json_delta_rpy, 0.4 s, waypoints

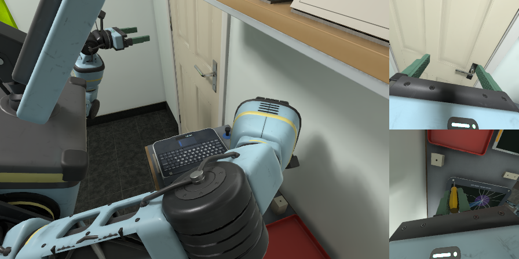R 574 -150 147, 1 2 -100, -91 -41 -1, 19. L 409 506 355, 97 24 -7, 24 -97 -3, 110. Base. Camera 290 -484 663, 24 72 -65, 94 -35 -3

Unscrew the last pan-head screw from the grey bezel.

{"right": {"position": {"x": 2.8, "y": -2.0, "z": -6.0}, "rotation": {"roll": 0.2, "pitch": 0.5, "yaw": -15.8}, "grip": 0.00}, "base": {"forward": -0.1, "left": -0.2, "turn_left": 0.0}}
